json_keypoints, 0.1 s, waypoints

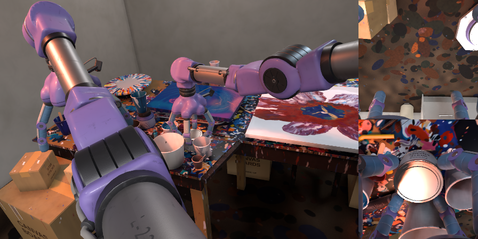R 774 -344 62, 3 -1 -100, -56 83 -2, 86, tips 0 -53 179, 53 0 179, 0 53 179, -52 0 179. L 736 53 304, 0 0 -100, -37 -93 0, 195, tips 0 110 179, 110 0 179, 0 -110 179, -110 0 179. Camera 123 236 652, 67 -54 -51, -68 -72 -13
{"right": {"points": [770.8, -343.5, 181.6, 803.7, -388.4, 62.8, 744.3, -300.2, 60.6], "thumb": [0.0, -53.4, 179.0], "index": [52.8, -0.1, 178.9], "middle": [-0.1, 52.6, 178.6], "ring": [-52.4, -0.2, 178.9]}, "left": {"points": [735.6, 53.4, 423.8, 695.3, -46.4, 303.7, 776.0, 153.4, 303.9], "thumb": [0.0, 109.8, 178.8], "index": [109.9, 0.0, 178.8], "middle": [0.0, -109.9, 178.8], "ring": [-109.9, 0.0, 178.8]}}

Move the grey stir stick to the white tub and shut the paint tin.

{"right": {"points": [770.3, -342.5, 197.5, 803.3, -387.3, 78.6, 743.9, -299.2, 76.4], "thumb": [0.0, -53.6, 178.9], "index": [53.5, -0.1, 178.8], "middle": [-0.1, 52.7, 178.6], "ring": [-52.5, -0.2, 178.9]}}
